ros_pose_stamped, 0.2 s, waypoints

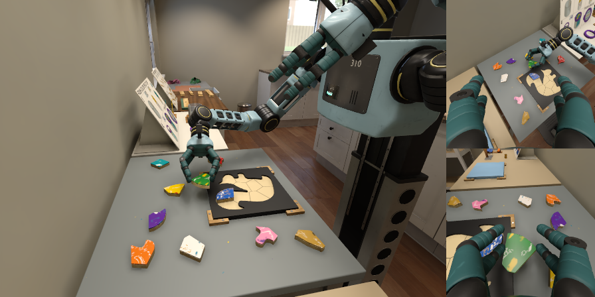R 537 13 79, 9 84 -53, 99 -10 1, 50, tips 19 -33 131, 19 33 131, -19 34 131, -19 -34 131. L 381 196 368, 57 -37 -73, -58 -82 -3, 112, tips 19 66 131, 19 -66 131, -19 -66 131, -19 66 131. Base. Camera 579 593 422, -17 -90 -41, -98 18 1
right_pose: {position: {x: 0.5374, y: 0.0134, z: 0.0789}, orientation: {x: -0.648, y: -0.590, z: -0.360, w: 0.321}}
right_gripper: {position: 0.0497}
right_thumb: {thumb_x: 0.0186, thumb_y: -0.0329, thumb_z: 0.1311}
right_index: {index_x: 0.0186, index_y: 0.0330, index_z: 0.1310}
right_middle: {middle_x: -0.0186, middle_y: 0.0338, middle_z: 0.1313}
right_ring: {ring_x: -0.0186, ring_y: -0.0339, ring_z: 0.1309}
left_pose: {position: {x: 0.3814, y: 0.1961, z: 0.3679}, orientation: {x: 0.885, y: -0.288, z: 0.353, w: 0.096}}
left_gripper: {position: 0.1117}
left_thumb: {thumb_x: 0.0186, thumb_y: 0.0661, thumb_z: 0.1310}
left_index: {index_x: 0.0186, index_y: -0.0662, index_z: 0.1310}
left_middle: {middle_x: -0.0186, middle_y: -0.0662, middle_z: 0.1310}
left_ring: {ring_x: -0.0186, ring_y: 0.0661, ring_z: 0.1310}
base: {forward: 0.0000, left: 0.0000, turn_left: 0.000}

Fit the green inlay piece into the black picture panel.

right_pose: {position: {x: 0.4813, y: 0.0296, z: 0.0790}, orientation: {x: -0.566, y: -0.667, z: -0.314, w: 0.368}}
right_thumb: {thumb_x: 0.0186, thumb_y: -0.0330, thumb_z: 0.1311}
right_index: {index_x: 0.0186, index_y: 0.0332, index_z: 0.1310}
right_middle: {middle_x: -0.0186, middle_y: 0.0281, middle_z: 0.1310}
right_ring: {ring_x: -0.0186, ring_y: -0.0279, ring_z: 0.1301}
base: {forward: -0.0002, left: -0.0002, turn_left: 0.000}
